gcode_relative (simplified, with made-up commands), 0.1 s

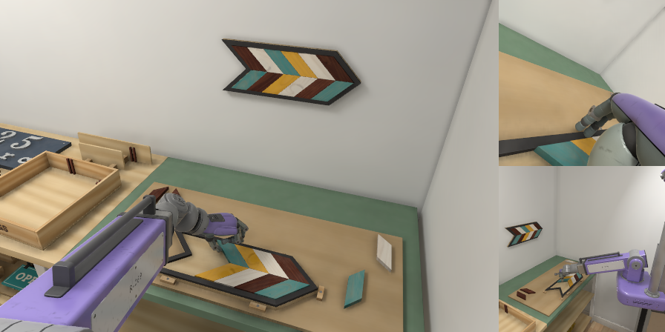R 618 -174 55, 10 -20 -97, 45 -86 23, 49, tips 15 16 122, 24 80 123, 7 81 123, -9 31 78, -18 32 70. Base. Camera -146 -232 775, 85 1 -53, 2 -100 2

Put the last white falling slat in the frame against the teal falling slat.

G91 G1 X0.5 Y-10.4 Z7.9 A0.4 B0.5 C-1.0 S50.0
